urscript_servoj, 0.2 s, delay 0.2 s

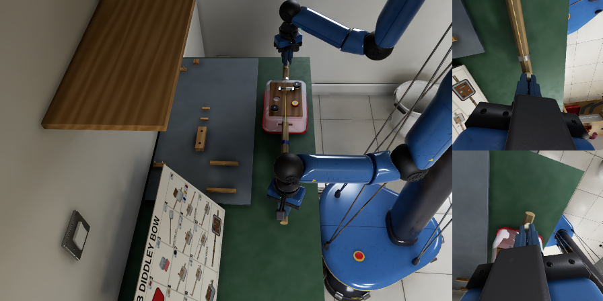R joints 25 4 100 0 -104 39, 425 -378 102, 0 0 -100, -90 -43 0, 7. L joints 10 2 102 0 -104 -121, 440 276 96, -1 0 -100, -93 37 0, 7. Torso joints 816. Base. Camera 493 830 1142, 11 -59 -80, -99 -8 -8
servoj([0.4395, 0.0749, 1.7500, 0.0000, -1.8209, 0.6892]) # right
rq_move(237) # right
servoj([0.1667, 0.0349, 1.7802, 0.0014, -1.8207, -2.1201]) # left
rq_move(237) # left
set_torso([0.816])
set_base([0.000, 0.000, 0.0000])

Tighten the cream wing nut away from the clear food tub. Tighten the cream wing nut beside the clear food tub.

servoj([0.4393, 0.0753, 1.7490, 0.0000, -1.8205, 0.6893]) # right
rq_move(194) # right
servoj([0.1572, 0.0319, 1.7790, -0.0134, -1.8152, -2.1286]) # left
rq_move(255) # left
set_base([0.000, 0.000, 0.0002])
